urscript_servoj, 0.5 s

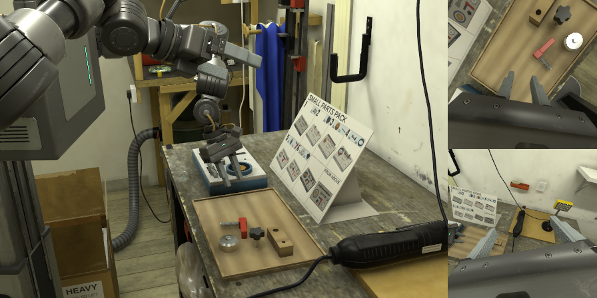R joints 114 60 -74 142 -71 -20 -52, 515 -237 534, 82 37 -43, 53 -78 34, 110. L joints 85 30 -110 119 -59 -33 -59, 479 151 126, 32 -16 -93, -76 -64 -15, 34. Torso joints 930. Camera 549 -1079 722, -7 92 -38, 100 6 -4
servoj([1.9855, 1.0436, -1.2894, 2.4759, -1.2353, -0.3520, -0.9104]) # right
rq_move(0) # right
servoj([1.4764, 0.5168, -1.9279, 2.0768, -1.0383, -0.5836, -1.0273]) # left
rq_move(176) # left
set_torso([0.930])

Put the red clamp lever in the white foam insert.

servoj([1.9861, 1.0429, -1.2892, 2.4748, -1.2355, -0.3510, -0.9105]) # right
servoj([1.4601, 0.4478, -1.8899, 1.8819, -0.8794, -0.3181, -1.5230]) # left
